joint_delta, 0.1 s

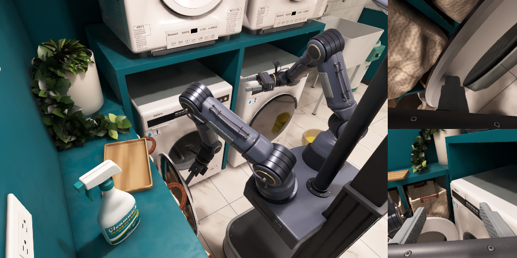R joints -48 46 -68 118 -69 -90 42, 489 -34 989, 43 89 -14, 90 -43 -1, 80. L joints 19 54 2 121 -103 56 118, 349 371 648, -1 57 -82, 57 -67 -48, 0. Torso joints 417. Camera -231 692 1547, 65 -39 -65, -51 -86 1

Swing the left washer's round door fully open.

L505498495502487498505500
